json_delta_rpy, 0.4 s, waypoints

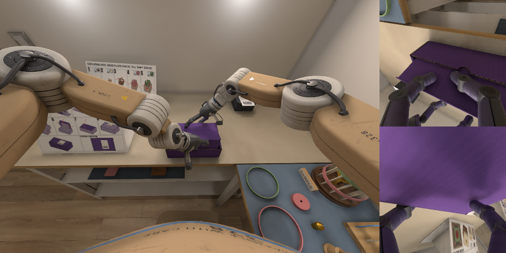R 528 -19 888, -1 58 -82, -60 65 47, 81, tips 0 -48 146, 0 50 146. L 383 -41 911, 38 -43 -82, -1 88 -47, 22, tips 0 20 147, 0 -18 147. Base. Head 0 49. Camera 101 -1 1364, 66 0 -75, 0 -100 0

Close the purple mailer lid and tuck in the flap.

{"right": {"position": {"x": 1.7, "y": 1.2, "z": 7.5}, "rotation": {"roll": -0.7, "pitch": -0.2, "yaw": -0.3}, "grip": 0.44, "thumb": {"thumb_x": 0.0, "thumb_y": 8.0, "thumb_z": 0.1}, "index": {"index_x": 0.0, "index_y": -15.5, "index_z": 0.3}}, "left": {"position": {"x": -5.9, "y": 0.8, "z": 8.4}, "rotation": {"roll": 0.5, "pitch": 0.1, "yaw": 0.0}, "grip": 0.16, "thumb": {"thumb_x": 0.0, "thumb_y": -1.2, "thumb_z": -1.0}, "index": {"index_x": 0.0, "index_y": 0.1, "index_z": -0.1}}}
